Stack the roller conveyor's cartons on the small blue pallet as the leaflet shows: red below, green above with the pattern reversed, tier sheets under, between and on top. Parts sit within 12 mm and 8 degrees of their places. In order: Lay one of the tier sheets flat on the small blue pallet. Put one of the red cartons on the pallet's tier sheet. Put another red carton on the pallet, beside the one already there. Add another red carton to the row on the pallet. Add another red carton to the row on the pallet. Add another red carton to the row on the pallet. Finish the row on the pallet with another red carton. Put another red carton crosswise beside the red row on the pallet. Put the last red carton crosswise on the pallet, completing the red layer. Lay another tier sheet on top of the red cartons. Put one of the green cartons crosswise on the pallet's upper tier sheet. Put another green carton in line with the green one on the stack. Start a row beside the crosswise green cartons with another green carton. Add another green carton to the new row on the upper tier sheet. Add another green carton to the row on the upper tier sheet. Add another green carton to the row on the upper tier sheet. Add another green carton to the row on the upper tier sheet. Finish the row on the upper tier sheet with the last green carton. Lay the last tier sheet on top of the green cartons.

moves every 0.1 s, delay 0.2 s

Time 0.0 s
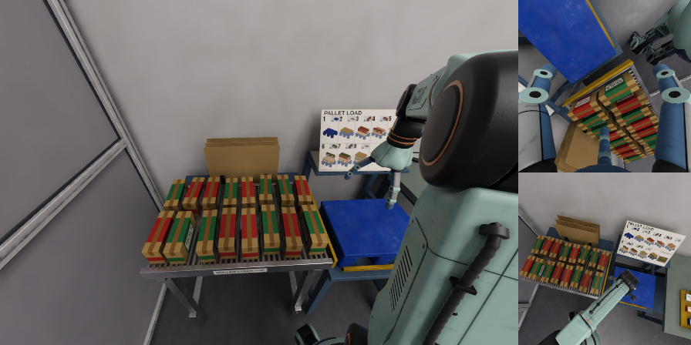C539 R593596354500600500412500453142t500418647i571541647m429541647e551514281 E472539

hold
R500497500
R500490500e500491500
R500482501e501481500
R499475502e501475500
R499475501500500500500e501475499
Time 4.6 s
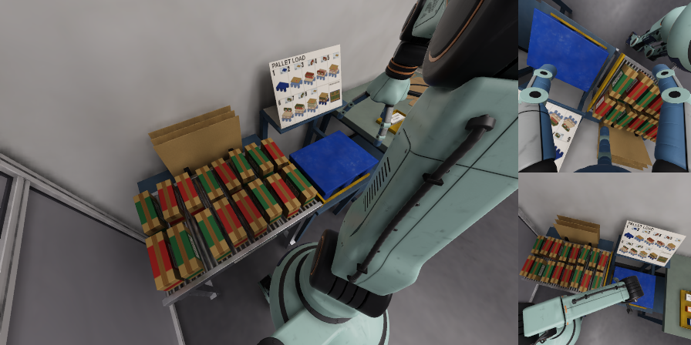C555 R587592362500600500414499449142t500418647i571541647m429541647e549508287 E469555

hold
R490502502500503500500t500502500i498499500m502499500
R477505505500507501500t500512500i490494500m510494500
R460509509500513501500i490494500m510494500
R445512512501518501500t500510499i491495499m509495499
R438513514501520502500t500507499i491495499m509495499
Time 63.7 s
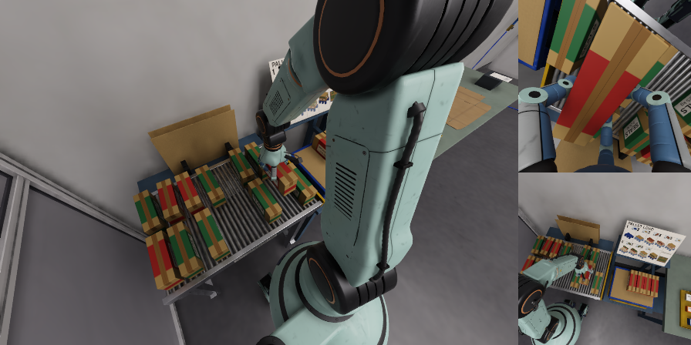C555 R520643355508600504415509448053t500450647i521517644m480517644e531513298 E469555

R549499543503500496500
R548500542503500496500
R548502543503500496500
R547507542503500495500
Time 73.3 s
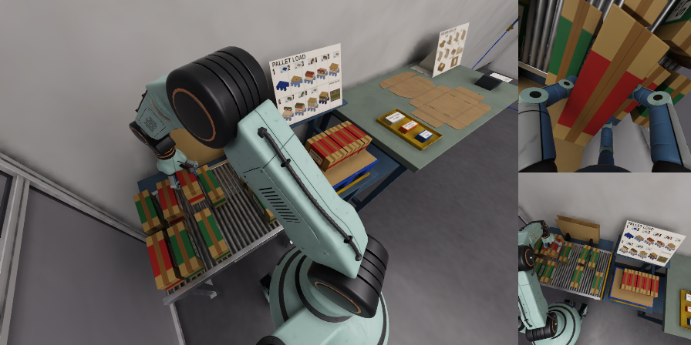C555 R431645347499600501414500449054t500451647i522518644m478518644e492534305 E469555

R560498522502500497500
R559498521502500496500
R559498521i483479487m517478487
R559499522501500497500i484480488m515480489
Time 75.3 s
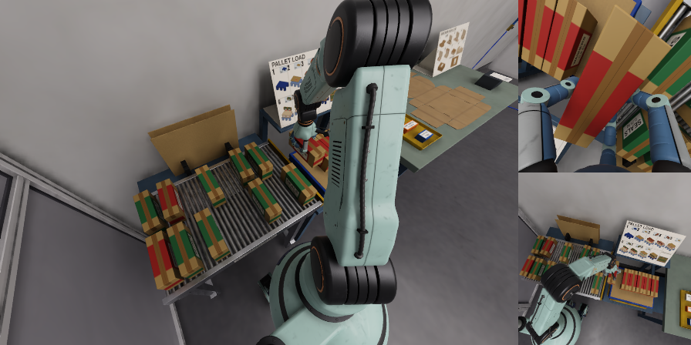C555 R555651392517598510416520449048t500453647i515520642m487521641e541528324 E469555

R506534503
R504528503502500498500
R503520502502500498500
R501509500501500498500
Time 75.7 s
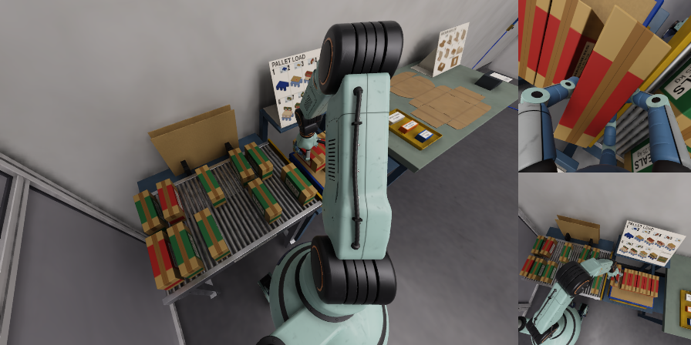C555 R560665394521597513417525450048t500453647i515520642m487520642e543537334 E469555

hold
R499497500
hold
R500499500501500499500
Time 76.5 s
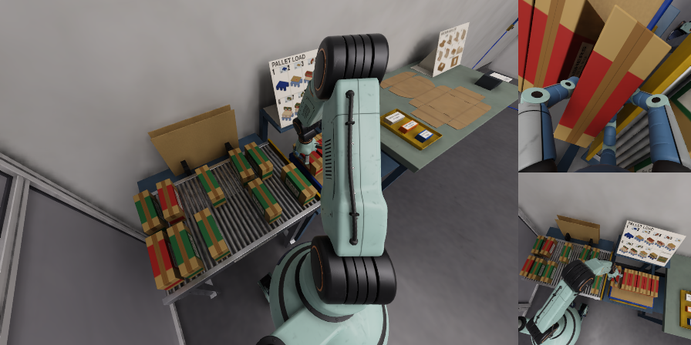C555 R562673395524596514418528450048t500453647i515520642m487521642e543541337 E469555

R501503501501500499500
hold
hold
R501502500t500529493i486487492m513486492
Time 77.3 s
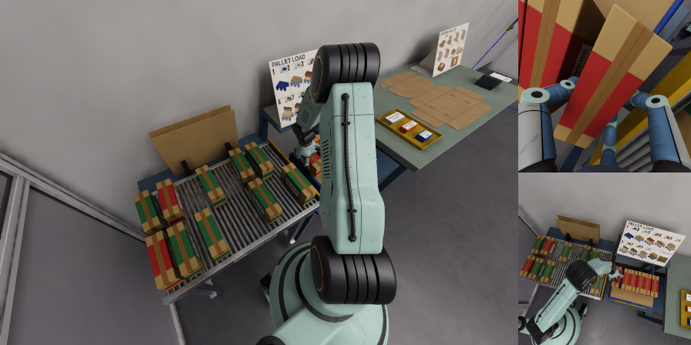C555 R564678397527595515418531451047t500453647i513521641m488521641e543545341 E469555

R499496499t500487499i528512504m470510504
R499492499499500501500t500486499i528507504m471507504
R499489499498500503500t500488499i523504503m476504503
R501487501497500505500t500492500i511499501m489500501
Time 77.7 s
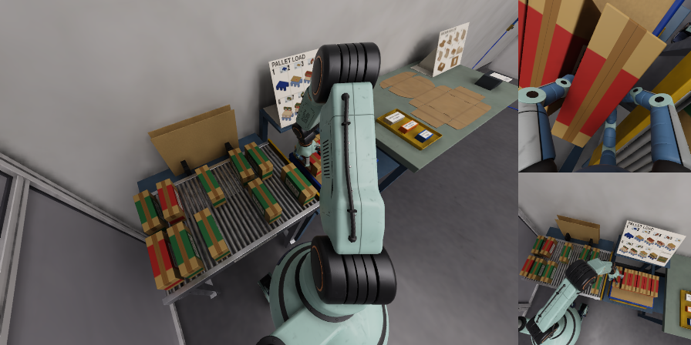C555 R564678396527595515418531451064t500444646i522524643m479523643e543545340 E469555

R504486503496500507500i505499501m495500501
R507486505495500508500m497500501
R507487505495500509500t500493499i503501500m497501500
R500485502497500506500t500491499m498500500
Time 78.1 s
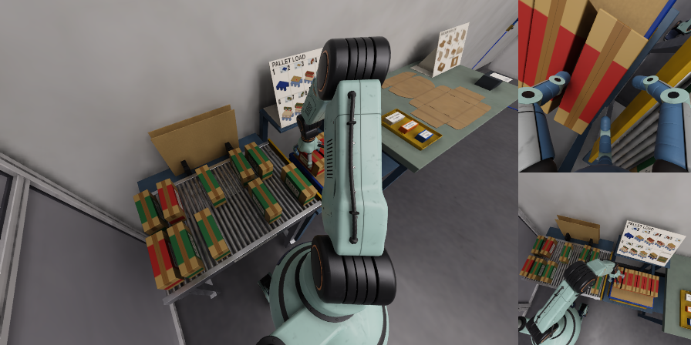C555 R564673396520597511416523450096t500437647i545527646m455527646e546542338 E469555

R490480497t500501500
R475472490499500501500t500509501i501500500m499500500
R462467485t500513501
R451476480499501501500
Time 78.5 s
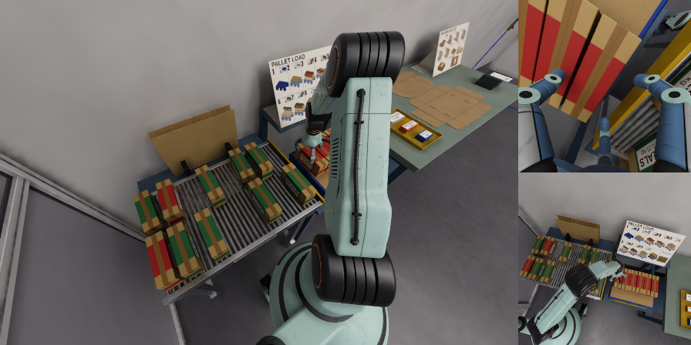C555 R563666397512599506415513449103t500431646i547528646m453528647e547538335 E469555

R444489478499501502500t500505500
R441497477
R441499476499500502500
R440500476498501502500
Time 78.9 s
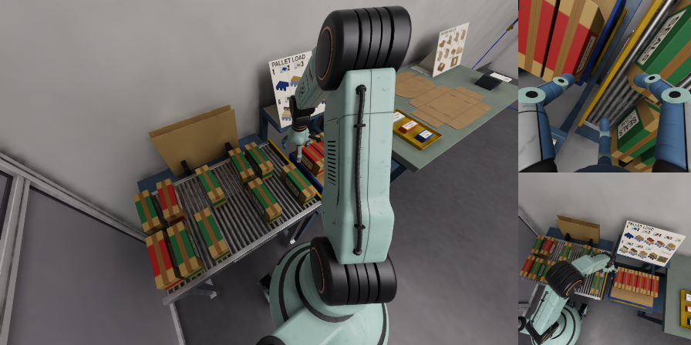C555 R546656390511599506414512450095t500443647i548528647m452528647e538529326 E469555

R440501476
R440502476499501502500
R439501476499501503500
R440500476
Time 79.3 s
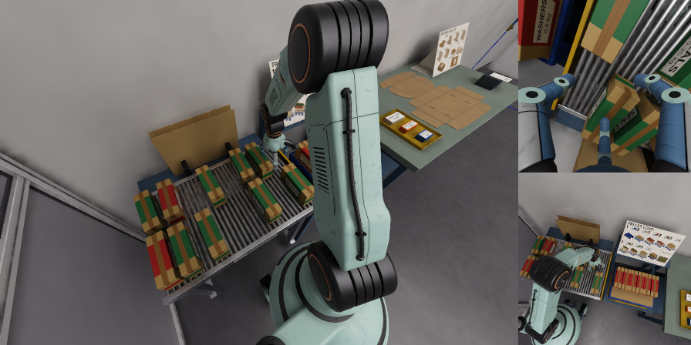C555 R517655379509599504414510451095t500444647i548528647m452528647e526527321 E469555

R441500477499500502500
R440501477499500502500
R439501477499501503500
R440501476
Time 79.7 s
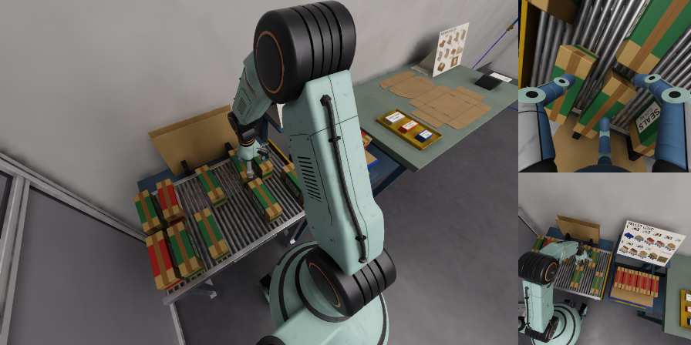C555 R492656368507600503413508451095t500444647i548528647m452528647e515527316 E469555

R441501476499501502500
R441501476498500502500
R440501477499500503500
R440501477499501502500
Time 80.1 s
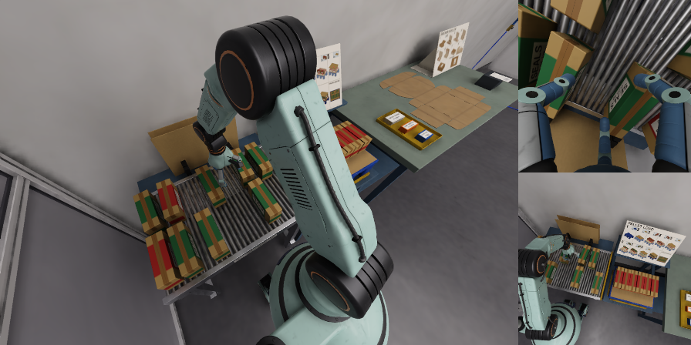C555 R465656358505600503412506452095t500444647i548528647m452528647e503530312 E469555

R440500476499501502500
R441501476499500502500
R441501477499500503500
R442501477
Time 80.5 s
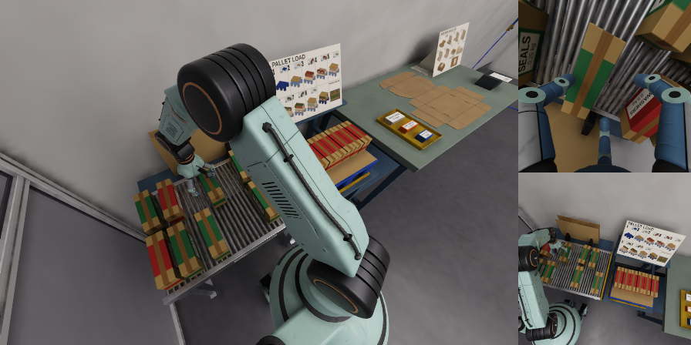C555 R439656348503600501412504453095t500444647i548528647m452528647e491537308 E469555

R445500478499501502500
R458500483
R473501490
R488500496
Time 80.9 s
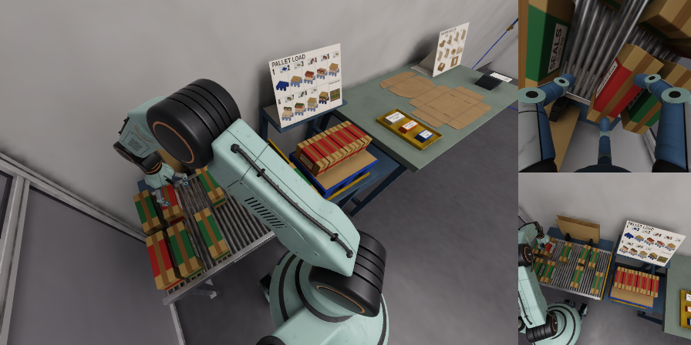C555 R417656339502600500412501453095t500444647i548528647m452528647e478547304 E469555

R497500499
R500500500500500501500
R500500500
R500501500
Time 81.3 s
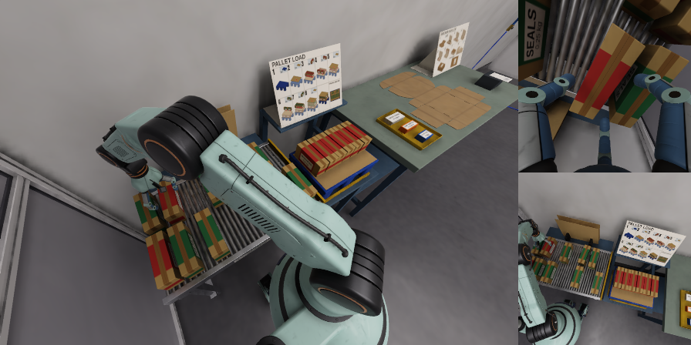C555 R407656335501600500411501454095t500444647i548528647m452528647e475551302 E469555

R499509500
R498518499500499501500
R498524499
R499525500t500505500i495497500m505497500
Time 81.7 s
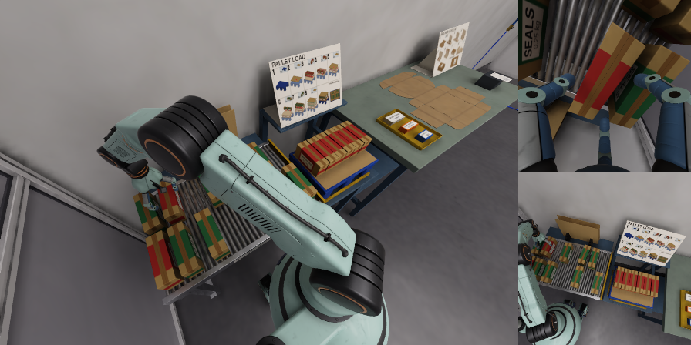C555 R407658335500600500411500454095t500444647i548528647m452528647e474551303 E469555

R500523500t500511500i489494500m510494500
R500520500m510494500
R500512500t500510500i495498500m504497500
R500504500t500498500i496498500
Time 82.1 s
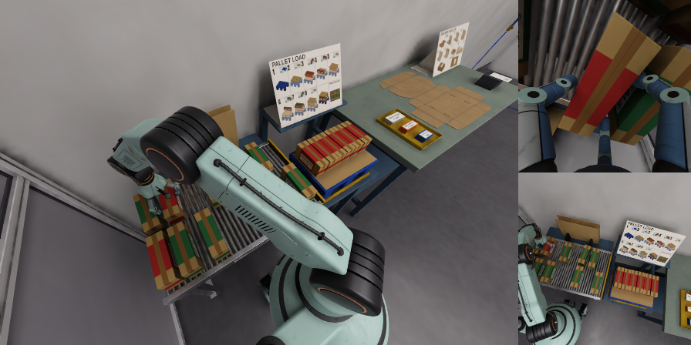C555 R406668334499600500412499453085t500449647i544525647m456525647e472557304 E469555

Rt500511498i486492497m513491497
Rt500524494i472483490m528483490
Rt500534489i465478483m537478483
R500500500t500534489i473478486m528479486
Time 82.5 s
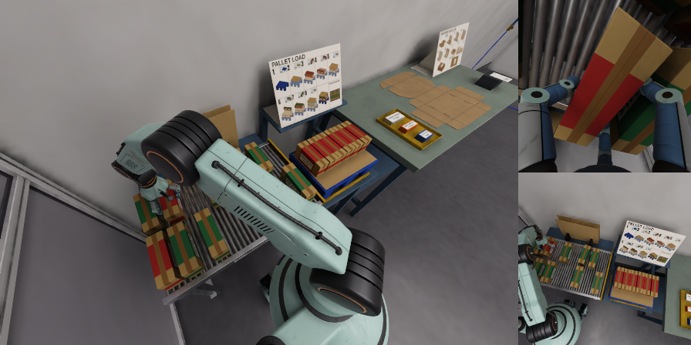C555 R406671334499600500412499453073t500452647i536522646m462522646e471558304 E469555

Rt500539487i480476488m520476489
R500499500500500500500t500537488i487475490m512476491
Ri487474490m511475491
R500500500i488473490m511474491
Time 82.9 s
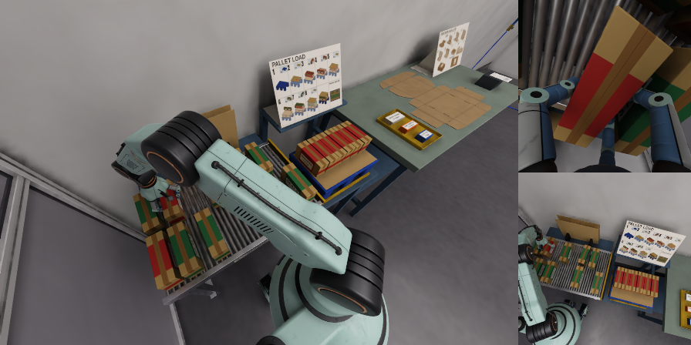C555 R406671334500600500412500453052t500453646i519520642m481520642e471559304 E469555

R500498500
R500491500i490473490m509473491
R501482500
R502470501i491473490m508473491
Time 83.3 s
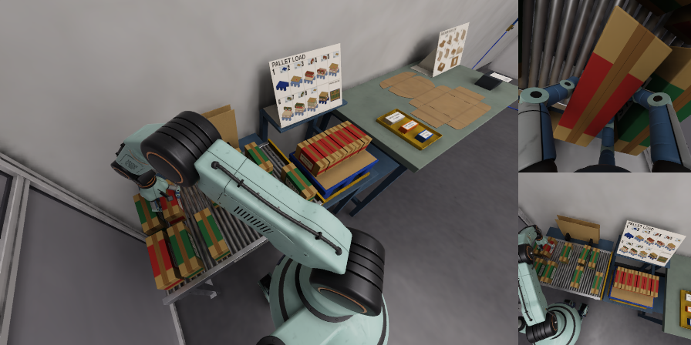C555 R406671334500600500412500453052t500452646i519520643m481519643e471559304 E469555

R504464501500501500500i492472490m507473491
R507458502500502500500i493472490m506473491
R513459504500503500500i494472491m505473492
R525462507500504499500
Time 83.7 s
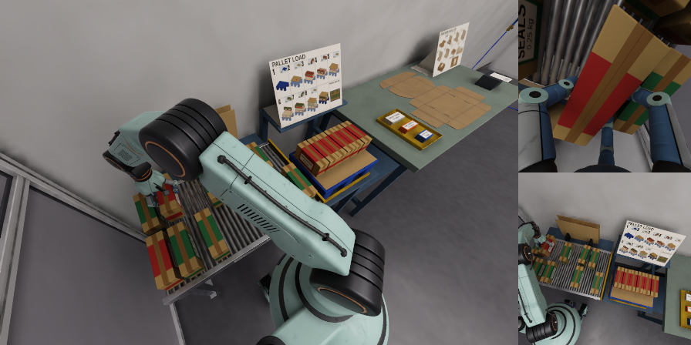C555 R407659335499600500411499454052t500451646i520518643m480518644e474552303 E469555

R537465511500506499500i496472491m503473492
R549474514500509499500
R556485516500511499500
R559493516500511499500
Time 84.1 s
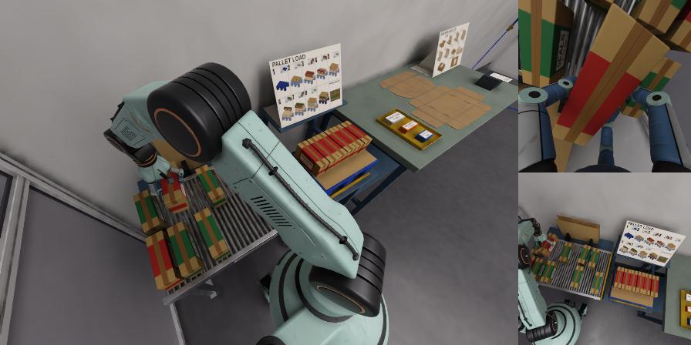C555 R420644338499600500408499461052t500450646i520517644m480517644e484539302 E469555

R560496517500511499500
R561498517500511499500
R561498517500511499500
R561498517500511498500
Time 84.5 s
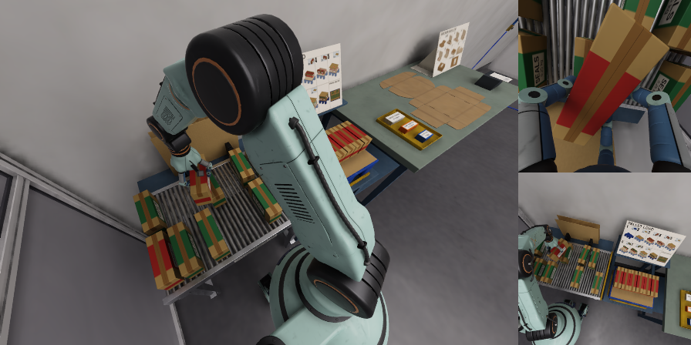C555 R446642346498600500403498477052t500449646i520517644m480516644e499527303 E469555

R560497517500511498500
R559498517500511499500
R560498516500511499500
R561498517500512498500
